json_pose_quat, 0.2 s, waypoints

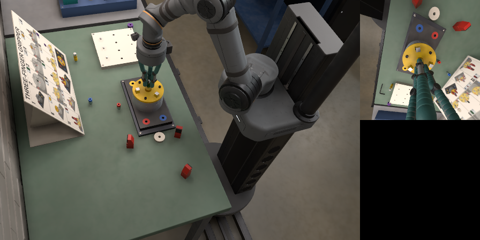R 390 -162 142, 0 0 -100, 43 90 0, 15. Base. Camera 679 626 1138, -28 -49 -82, -93 33 12
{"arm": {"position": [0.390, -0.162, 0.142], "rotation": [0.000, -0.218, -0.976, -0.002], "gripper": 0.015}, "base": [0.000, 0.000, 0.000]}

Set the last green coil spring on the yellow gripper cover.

{"arm": {"position": [0.390, -0.162, 0.134], "rotation": [-0.002, -0.218, -0.976, 0.000], "gripper": 0.009}}
